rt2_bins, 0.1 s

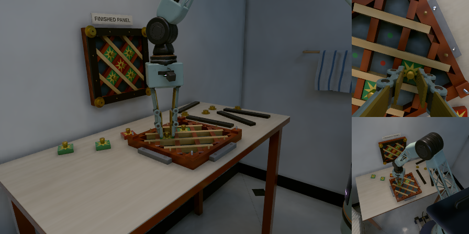R 683 267 54, 0 0 -100, 60 80 0, 28. Base. Camera 92 876 359, 64 -71 -29, -75 -66 -3

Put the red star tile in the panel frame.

0 130 129 138 128 128 130 214 128 128 128
